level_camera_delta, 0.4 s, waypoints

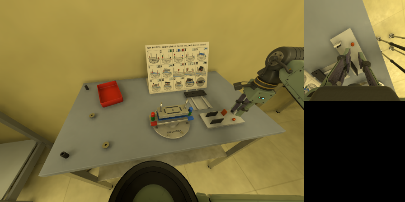R 410 383 313, -1 100 0, -32 0 -95, 21. Base. Head 2 45. Camera 1329, 0 71 70, 100 0 0

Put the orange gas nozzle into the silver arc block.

R517526500501503499500 B500500500
